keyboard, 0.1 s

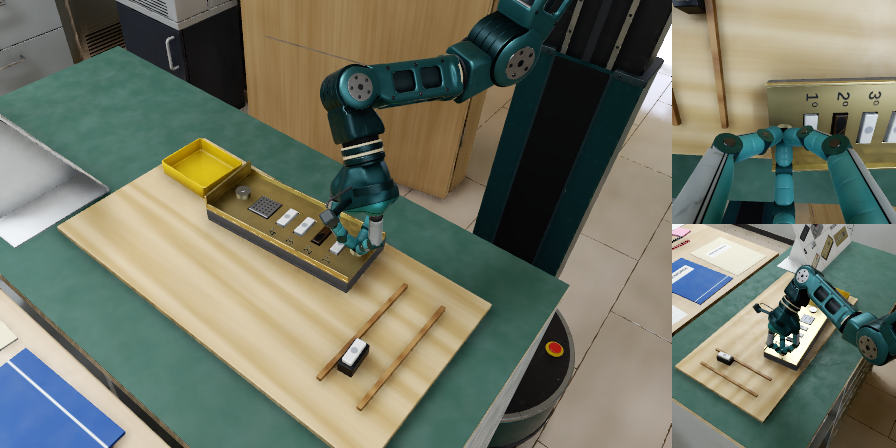R 63 669 638, -1 100 -1, -43 0 90, 2, tips 0 -11 152, 7 4 151, -8 4 151. Base. Camera 1591, 3 70 71, 100 -4 0

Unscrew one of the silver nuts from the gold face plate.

> r9 e10 z6
